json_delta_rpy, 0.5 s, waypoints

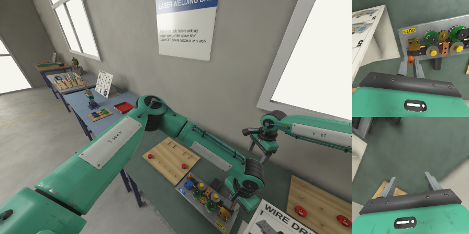R 647 -248 191, 0 0 -100, 93 37 0, 78. L 424 -141 119, 0 -1 -100, 74 67 -1, 17. Base. Camera 142 21 690, 81 22 -55, 26 -96 0

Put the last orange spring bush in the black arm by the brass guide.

{"right": {"position": {"x": 0.1, "y": 0.0, "z": 0.1}}, "left": {"position": {"x": 0.5, "y": 0.5, "z": -11.9}, "grip": 0.07}, "base": {"forward": 0.0, "left": 0.2, "turn_left": 0.0}}
